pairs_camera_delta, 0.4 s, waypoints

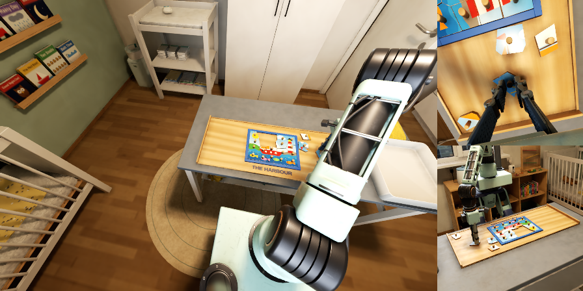R 540 23 812, 0 56 83, 19 -82 55, 21. Base. Camera 727, 0 -56 -83

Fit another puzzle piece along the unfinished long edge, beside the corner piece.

position x=+0 y=+0 z=+0 rotation rx=+0.0 ry=+0.1 rz=-0.1 grip=-21 | base forward=+0 left=+0 turn_left=+0.0
